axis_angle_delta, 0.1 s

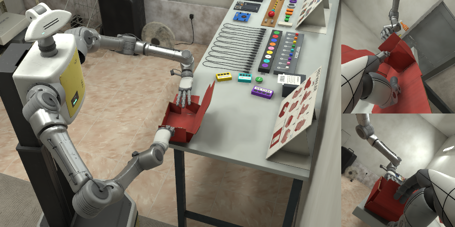R 489 -9 908, 9 56 -83, 15 81 56, 46, tips 13 19 134, 25 82 136, 7 82 136, -12 83 131. L 537 346 813, 10 -45 -89, 2 89 -45, 73, tips 25 -74 108, 36 -159 98, 6 -168 108, -25 -162 97. Base. Camera 742 -1289 2240, -13 73 -67, 99 13 -4

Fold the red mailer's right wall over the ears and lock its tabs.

right position: -1.4 -1.2 0.3; rotation: 0.63 -0.37 -0.69 1.6; gripper: 4.7; thumb: 0.0 0.0 0.0; index: 0.0 0.0 0.0; middle: 0.0 0.0 0.0; ring: 0.0 0.0 0.0
left position: -0.5 0.0 -1.1; rotation: 0.95 -0.03 -0.32 1.7; gripper: 7.5; thumb: 0.0 -0.1 0.2; index: 0.0 0.1 0.3; middle: 0.0 0.0 0.0; ring: 0.1 0.1 0.1
base: 0.0 0.0 0.0
